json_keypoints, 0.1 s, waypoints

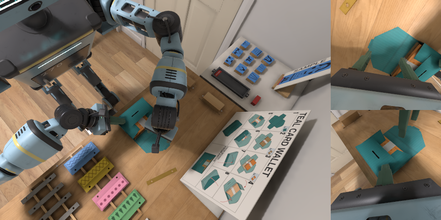R 448 10 827, 38 62 -69, 86 -51 1, 0. L 602 77 828, -3 -1 -100, -96 -29 3, 79. Base. Camera 716 -83 1510, -23 35 -91, 72 68 8
{"right": {"points": [403.4, -64.2, 909.8, 439.8, 15.3, 827.0, 457.1, 5.1, 827.3]}, "left": {"points": [605.7, 78.4, 948.2, 555.1, 63.2, 829.7, 649.6, 91.5, 826.8]}, "base": [0.0, 0.0, 0.000]}

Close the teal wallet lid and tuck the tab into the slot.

{"right": {"points": [403.9, -63.7, 901.5, 438.6, 14.4, 816.6, 456.1, 4.1, 816.7]}, "left": {"points": [614.8, 77.9, 944.1, 562.4, 69.6, 825.7, 659.8, 84.9, 822.6]}}
